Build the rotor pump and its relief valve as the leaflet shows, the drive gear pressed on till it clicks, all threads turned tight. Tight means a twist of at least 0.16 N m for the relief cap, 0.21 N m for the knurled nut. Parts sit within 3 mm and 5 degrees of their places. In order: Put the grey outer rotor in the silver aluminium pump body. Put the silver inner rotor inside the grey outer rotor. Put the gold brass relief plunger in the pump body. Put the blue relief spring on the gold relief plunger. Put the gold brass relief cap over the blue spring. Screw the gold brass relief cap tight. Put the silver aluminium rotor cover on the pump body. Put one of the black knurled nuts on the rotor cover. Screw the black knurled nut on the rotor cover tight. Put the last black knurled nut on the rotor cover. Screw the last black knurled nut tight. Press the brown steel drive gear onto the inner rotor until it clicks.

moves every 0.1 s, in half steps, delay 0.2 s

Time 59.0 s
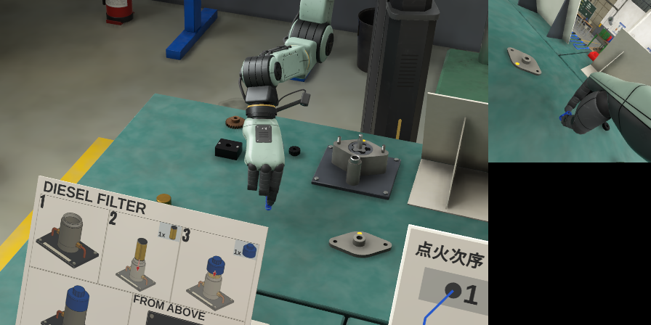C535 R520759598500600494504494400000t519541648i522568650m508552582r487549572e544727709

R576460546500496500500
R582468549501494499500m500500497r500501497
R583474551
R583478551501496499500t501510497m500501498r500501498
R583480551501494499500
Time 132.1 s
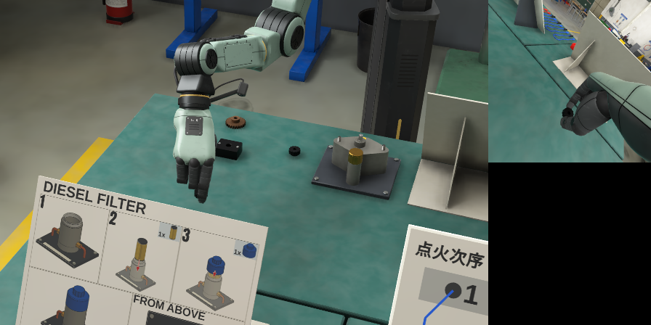C535 R486747584499600499503499400010t519537649i521579650m508553577r487550569e524712686

R592486551503486497500
R592494551503486497500
R593500549501486499500
R593502549501486499500
R595502551503486497500
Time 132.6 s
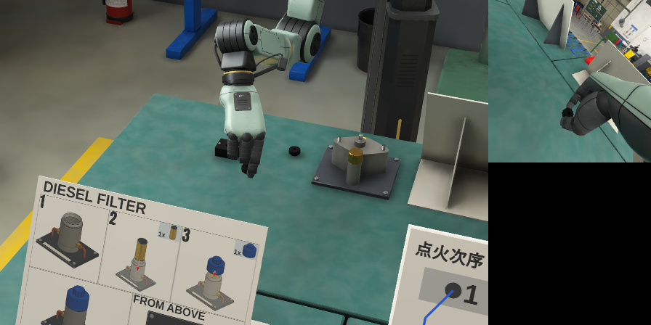C535 R513743599499600499516499401010t519537649i520578650m508554575r487552567e536721698

R595500551503486497500
R593500549501486499500
R593502549501486499500
R595502551501486499500
R593500552501486499500
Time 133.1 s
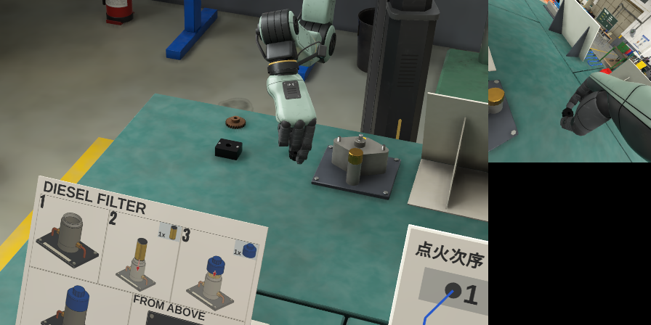C535 R536743611499600499527500404010t519537649i520578650m508554575r487552567e546728711

R592500551501486499500
R593502549501486499500
R593504549501486499500
R592506551500486497500
R590508549500488497500
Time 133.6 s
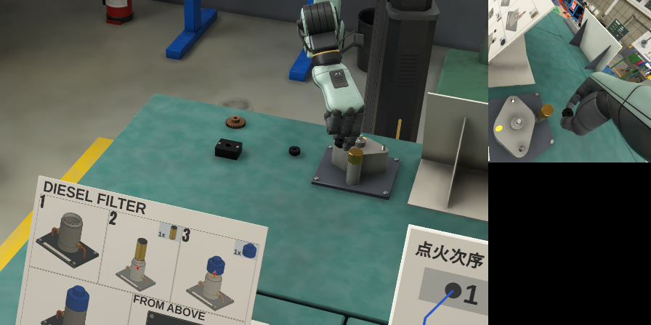C535 R564743626498600500540500408010t519537649i520578650m508554575r487552567e554731724

R585512546501492499500
R570518539501494499500
R552524528
R531526515
R511526506
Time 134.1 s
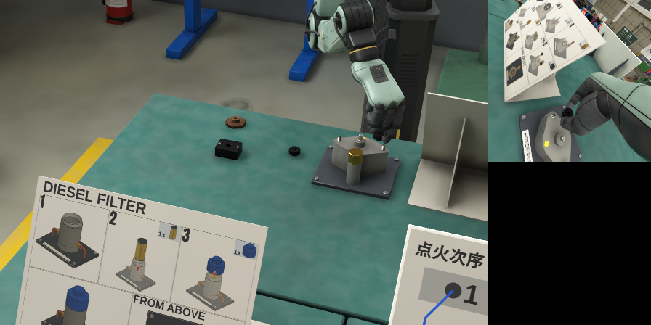C535 R582747636499600500545500411010t519537649i520578650m508554575r487552567e555732736

R501516501
hold
hold
hold
R500500503499500499500
R500500506
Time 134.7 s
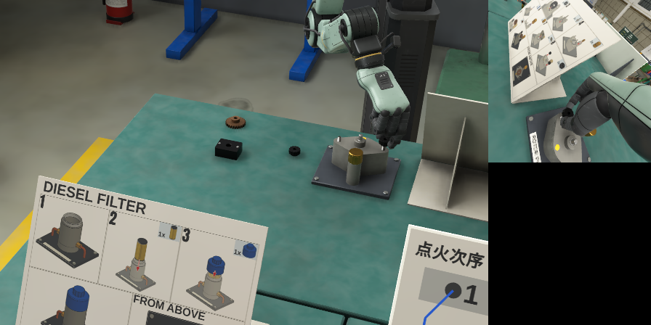C535 R583751637499600500545500411010t519537649i520578650m508554575r487552567e555732738

R500502506497500500500
R500506503
R500508503499500499500
R501508501
R500508500
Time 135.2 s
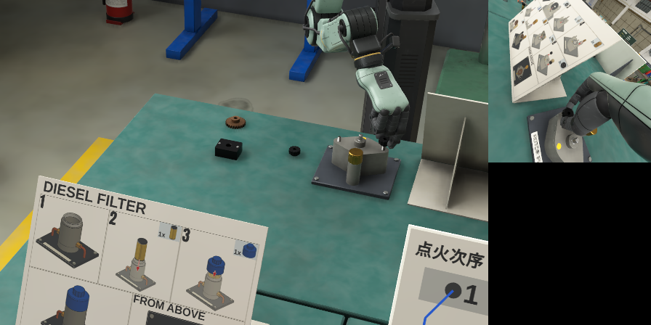C535 R583752638500600498545498411010t519537649i520578650m508554575r487552567e554731741

R500508500
R500506500
hold
hold
Rt501505499i501495499m500500501r500500501
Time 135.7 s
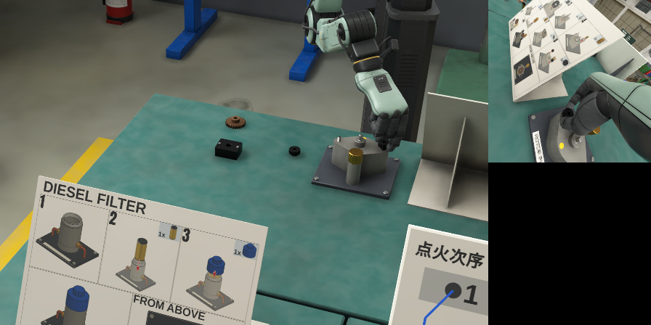C535 R583754638501600498545498411011t519536649i520578650m508554575r487552567e554731742

Rt500496500i500504500m500500503r500499502
Rt498495500i502505500r500499503
Rt492498500i508503500m500500503r500499503
Rt486503500i514497500m500500503r500500503
Rt483508500i515492500r500500502
Rt488509500i510491500m500500502r500500502
Rt497510499i502491499
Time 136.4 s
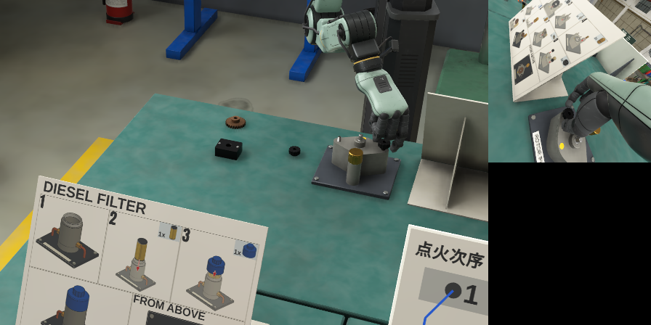C535 R583754638501600498545498411011t506536649i534579650m508554580r487551572e554731742

Rt507512499i496489498m500500502
Rt511512499i494489497
Rt511508500i495494498r500500501
Rt511507500
R501500499t511506499i495495498
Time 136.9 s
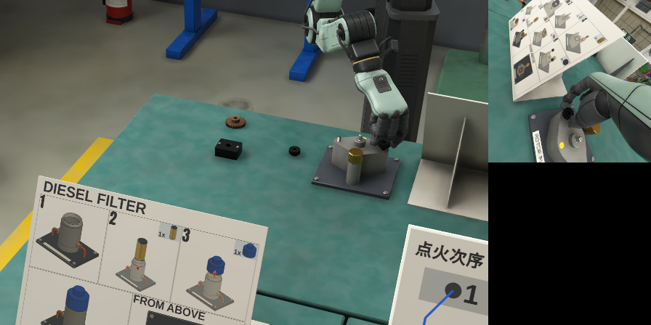C535 R583754638501600498545498411000t503543649i535569650m508554583r487551573e554731742

Rt512507498i494495497
Rt513508497i494495497
Rt513509497i493494497m500500501
Rt513510497i494493497
Rt512511497i495492498
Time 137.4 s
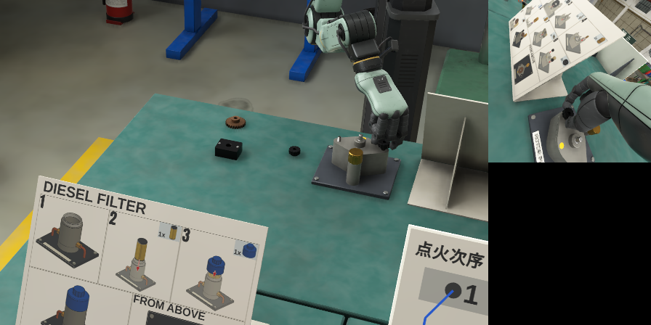C535 R583754638500600498545498411007t509538649i529574650m508554583r487551574e554731742

Ri497491498
Rt504500499i497502500
Rt501496500i498505500
Rr500499501
Rt495498500i505503500
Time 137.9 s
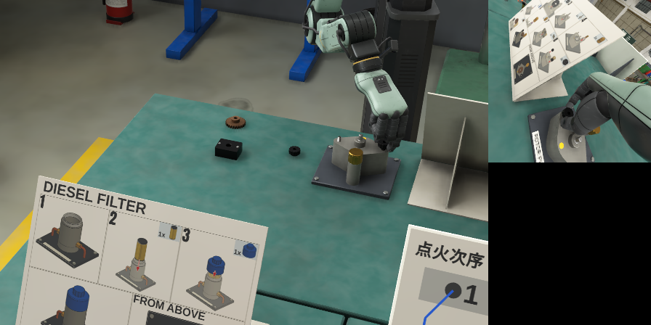C535 R583754638501600498545498411013t519534649i521579650m508554583r487551574e554731742

Rt489502500i512499500
Rt484507500i516494500
Rt485509500i513492500
Rt494510499i506491499
Rt503511499i498490498
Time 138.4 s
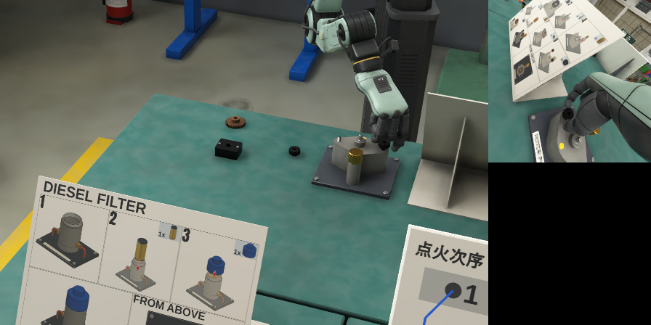C535 R583754638501600498545498411009t503538649i537577651m508554584r487550574e554731742

Rt510512499i494488497
Rt511507500i494492498
Rt510506500
Rt510505499i495495498
Rt511506499i495495498
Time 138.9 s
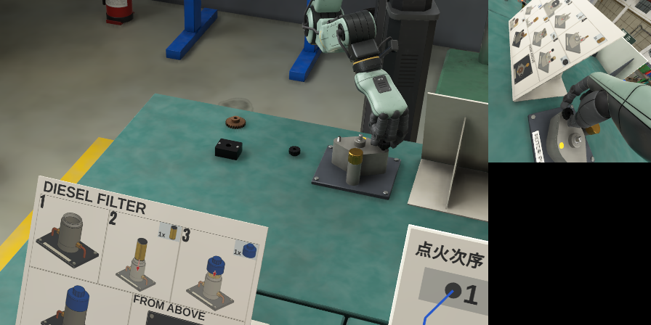C535 R583754638501600498545498411000t504543649i534570650m508554584r487550574e554731742

Rt512507498i494495497
Rt513508497i494494497
Rt513509497i493493497
Rt513510497i494492497
Rt512512497i495491497
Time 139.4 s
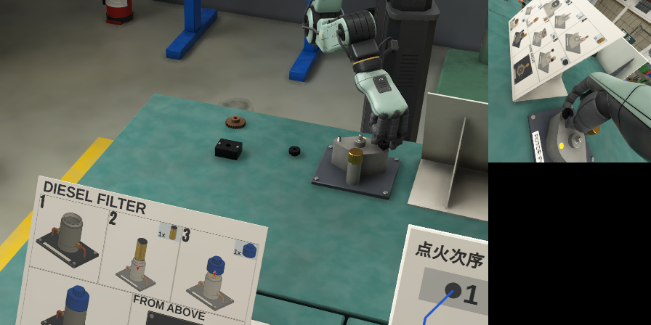C535 R583754638501600498545498411008t511537649i527575650m508554584r487550574e554731742

Rt506500500i497502500
Rt503498499i498504500
Rt501496499i500505500
Rt498497500i503503500
R500500500t491500500i509500500
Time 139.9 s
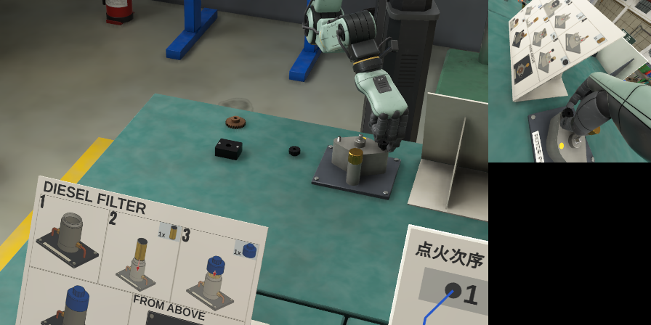C535 R583754638501600498545498411014t519534649i521581650m508554584r487550574e554731742

Rt485505500i514495500
Rt484509500i515492500
Rt490509500i509492500
Rt499510500i501491499
Rt507512499i495489498
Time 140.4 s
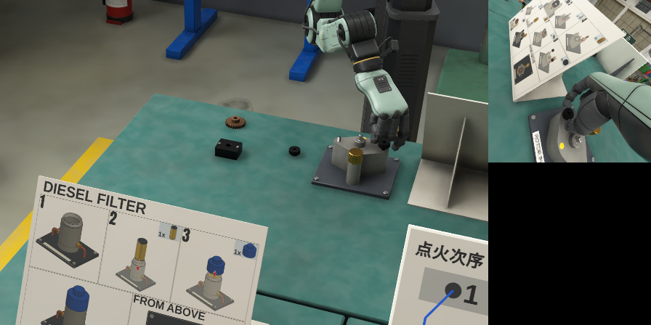C535 R583754638501600498545498411008t502538649i537576650m508554584r487550574e554731742

Rt510512499i494489497
Rt511508500i496494499
Rt511507499i496495498
Ri495495498
Rt512507498i494495497
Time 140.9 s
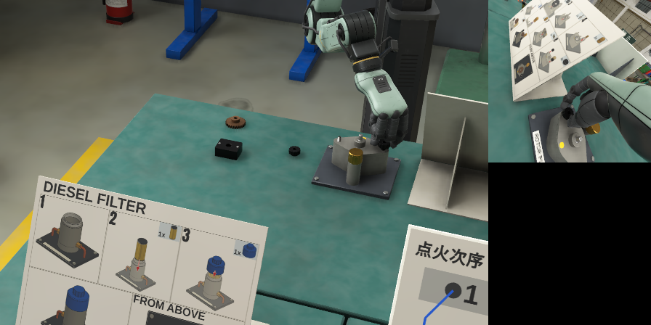C535 R583754638501600498545498411001t504542649i535570650m508554584r487550574e554731742

Rt513508497i493495497
Rt514509497i493495497
Rt513510497i493493497
Rt512511497i495491497
Ri497490498
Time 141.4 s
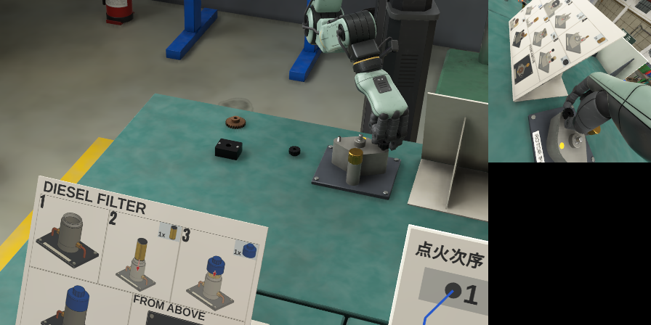C535 R583754638501600498545498411009t514537649i525576650m508554584r487550574e554731742

Rt503499499i497503500
Rt501496499i499505500
Ri501505500
Rt494498500i506502500
Rt487503500i512498500
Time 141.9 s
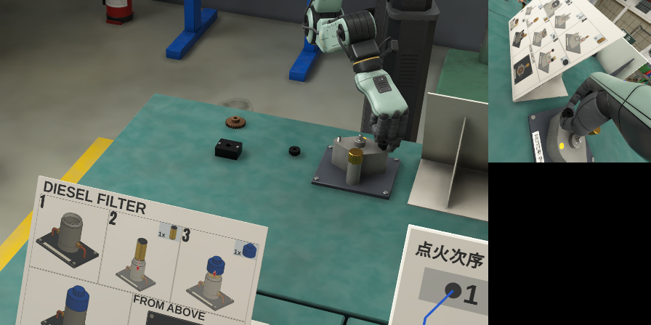C535 R583754638501600498545498411015t519533648i521581650m508554584r487550574e554731742

Rt483508500i515493500
Rt487510500i512491500
Rt496510500i505491499
Rt505511500i497490498
Rt510512499i494489497
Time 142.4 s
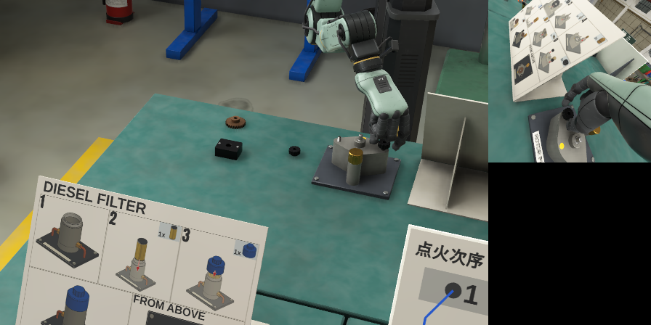C535 R583754638501600498545498411003t501541649i538573650m508554584r487550574e554731742

Rt511508500i495493498
hold
Rt511506499i495495498
Rt512507498i495495498
Rt513507498i493495498
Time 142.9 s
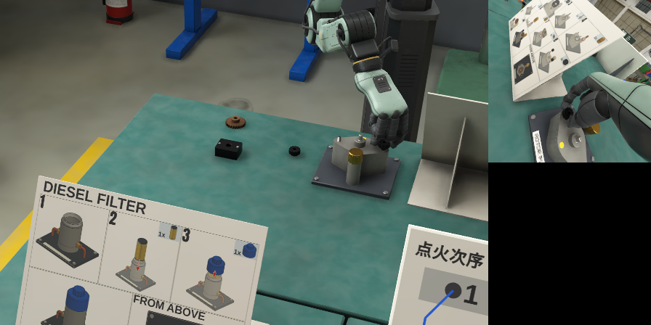C535 R583754638500600498545498411001t504542649i534570650m508554584r487550574e554731742

Rt513509497i493494497
Rt513510497i493493497
Rt512511497i494492497
Rt511512496
Rt505500499i497502500
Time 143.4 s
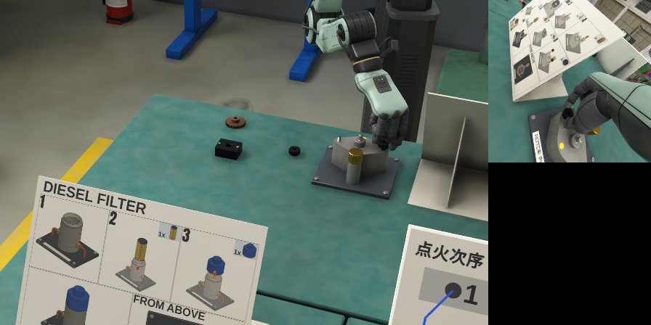C535 R583754638501600498545498411010t515536649i523576650m508554584r487550574e554731742

Rt502497499i499504500
Rt501496500i500505500
Rt497498500i504503500
Rt490501500i510500500
Rt484506500i515495500
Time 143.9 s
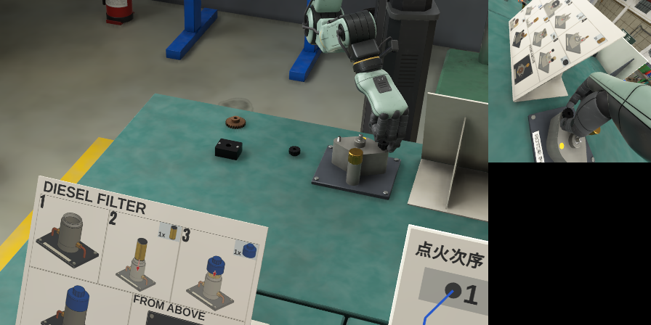C535 R583754638501600498545498411016t519533649i521581650m508554584r487550574e554731742

Rt484509500i514492500
Rt492509500i508491500
Rt502511500i500490499
Rt509512499i494489497
Rt510512499i493489497
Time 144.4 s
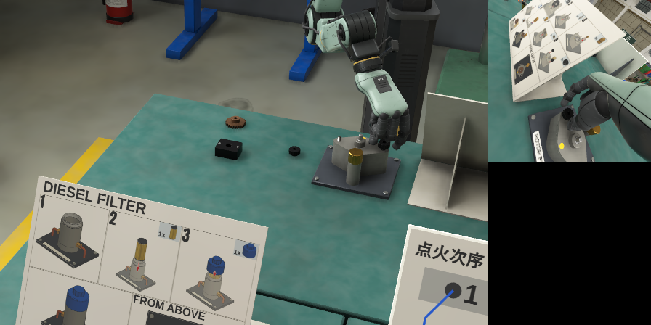C535 R583754638501600498545498411003t501541649i539573650m508554584r487550574e554731742

Rt510508499i495495498
R501500499t511507499
Rt512507499i495495498
Rt512507498i494495497
Rt513508497i493495497
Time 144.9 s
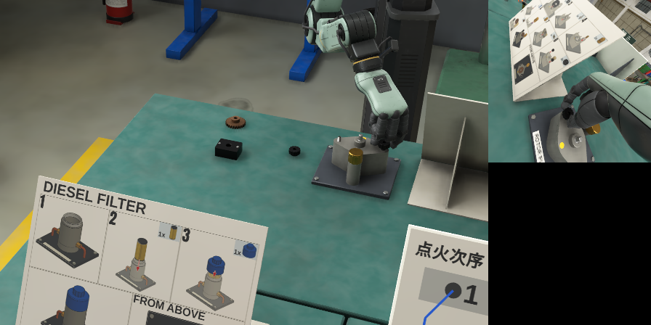C535 R583754638501600498545498411003t505541649i533571650m508554584r487550574e554731742

Rt513509497i493494497
Rt512511497i494492497
Rt511512497i495491498
hold
Rt503499499i498503500
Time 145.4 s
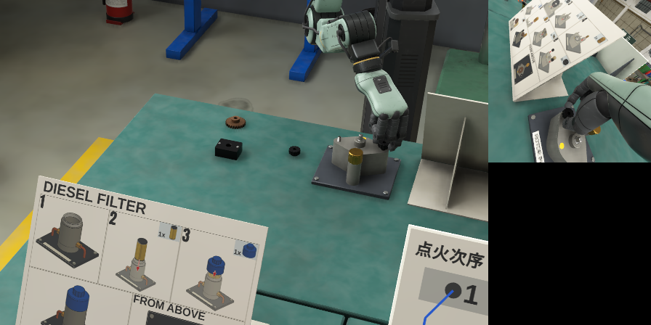C535 R583754638501600498545498411010t516536649i522577650m508554584r487550574e554731742

Rt501496499i500505499
Rt498496499i502505499
Rt492499500i507502500
Rt485504500i513497500
Rt483508500i515492500
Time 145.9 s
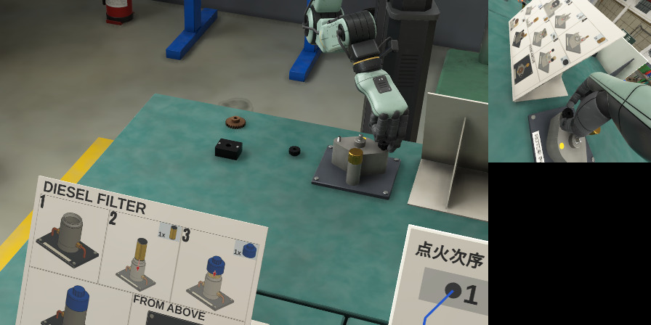C535 R583754638501600498545498411016t518533649i522582650m508554584r487550574e554731742

Rt489509500i511491500
Rt498510500i503491500
Rt506512499i496489498
Rt510512499i493488497
Rt511508500i495493498
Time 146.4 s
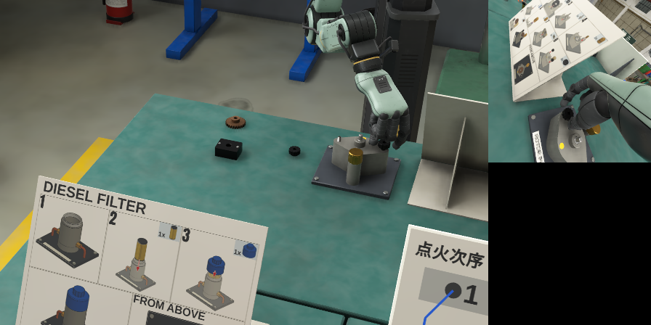C535 R583754638500600498545498411000t502543649i537570650m508554584r487550574e554731742

Ri496495498
Rt512506499i496495498
Rt512507498i494495497
Rt513507497i493495497
Rt513509497i493494497
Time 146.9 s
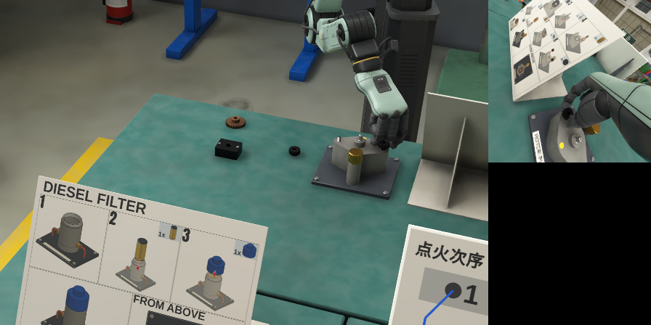C535 R583754638501600498545498411003t506541650i533571650m508554584r487550574e554731742

Rt513510497i494493497
Rt512511497i495491498
hold
Rt504500499i497502500
Rt501496499i499505499
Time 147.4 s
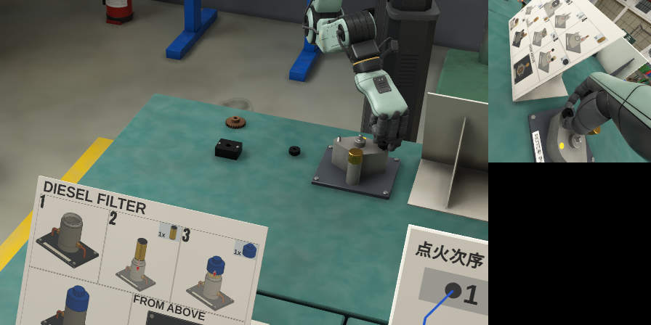C535 R583754638501600498545498411010t517536649i523577650m508554584r487550574e554731742

hold
Rt495498500i505503500
Rt488502500i511499500
Rt483507500i515494500
Rt485509500i513492500
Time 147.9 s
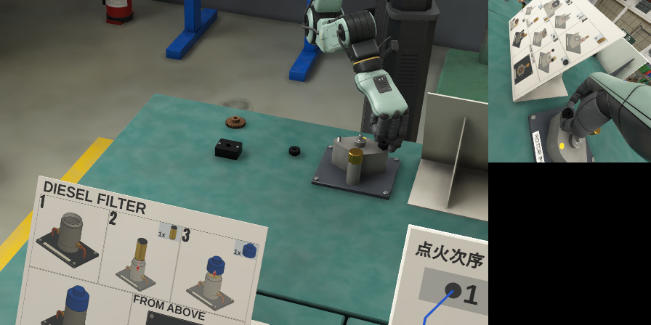C535 R583754638501600498545498411016t517533649i524582650m508554584r487550574e554731742

Rt494509500i506491500
Rt503511500i498490499
Rt509512499i494488497
Rt511508500
Ri496495498
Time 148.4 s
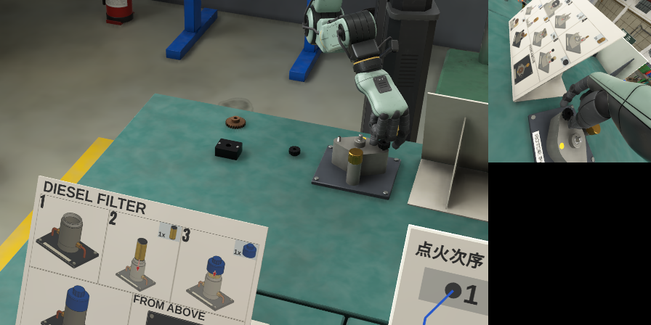C535 R583754638500600498545498411000t502543649i536570650m508554584r487550574e554731742

Rt510506499i495495498
Rt511506499i494496498
Rt513507498i494495498
Rt513508497i493494497
Rt513509497i494493497
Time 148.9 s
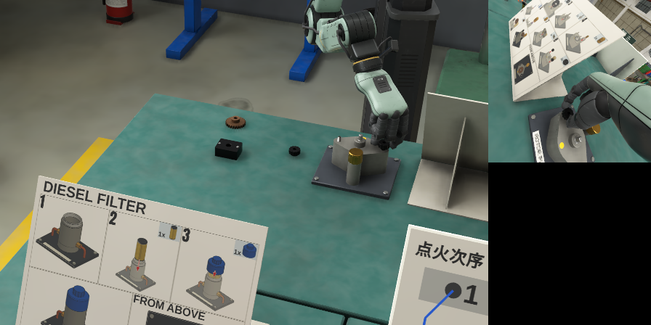C535 R583754638501600498545498411004t508540649i531573650m508554584r487550574e554731742

Rt512510497i494492497
Rt511512496i496491497
R501500501t505500499i496502500
Rt502498499i498504500
Rt501496500i500505500
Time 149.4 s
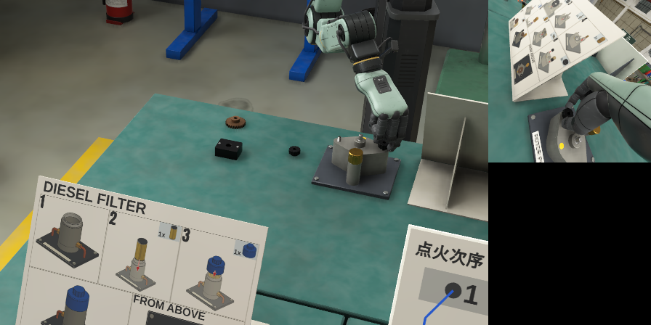C535 R583754638501600498545498411010t518536649i521577650m508554584r487550574e554731742

Rt498497500i503504500
Rt491500500i509500500
Rt485505500i514495500
Rt484509500i515492500
Rt490509500i509491500
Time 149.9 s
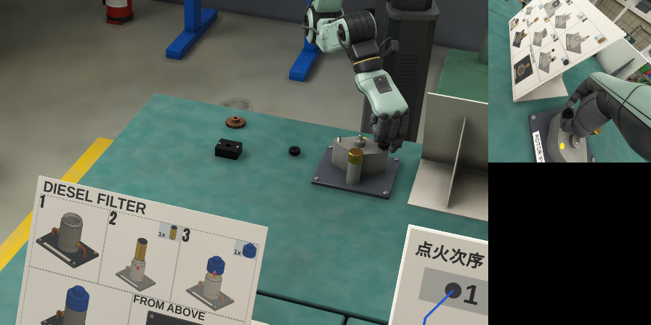C535 R583754638501600498545498411016t513533649i527582650m508554584r487550574e554731742

Rt500510500i501491499
Rt508512499i495489498
Rt510512499i493489497
Rt511508499i496494498
Ri496495498
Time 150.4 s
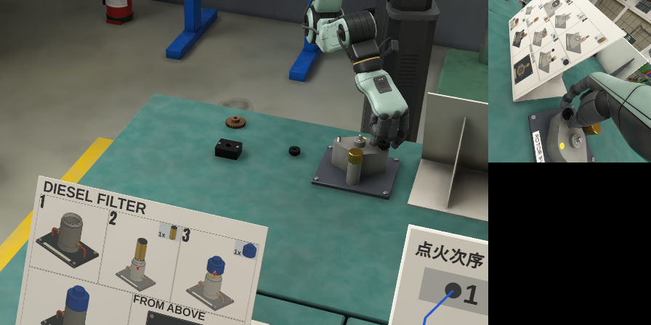C535 R583754638500600498545498411000t503543649i536569650m508554584r487550574e554731742

Rt511507499i495495498
Rt512507498i494495497
Rt513508497i493495497
Rt514509497i494494497
Rt513510497i494493497
